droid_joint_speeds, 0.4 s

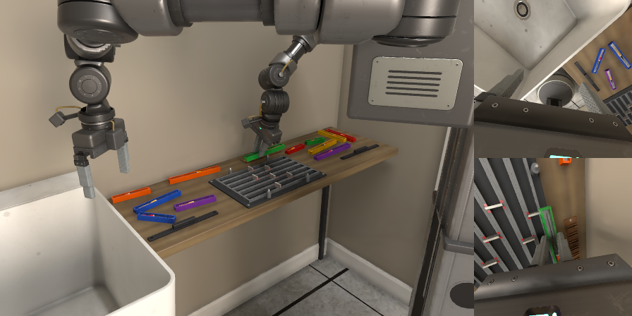R joints 67 55 -114 103 -43 -42 -108, 451 -432 62, 31 -21 -93, 78 -50 37, 18. L joints 92 15 -112 71 -70 9 147, 608 177 225, 0 0 -100, 0 -100 0, 110. Torso joints 845. Base. Camera 99 782 597, 31 -86 -41, -94 -33 -2

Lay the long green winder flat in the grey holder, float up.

[-0.01, -0.60, 0.17, -0.10, -0.65, -0.10, 0.75, 0.91, 0.00, 0.00, 0.00, 0.00, 0.00, 0.00, 0.00, 0.00, 0.000, 0.000, 0.000, 0.000]
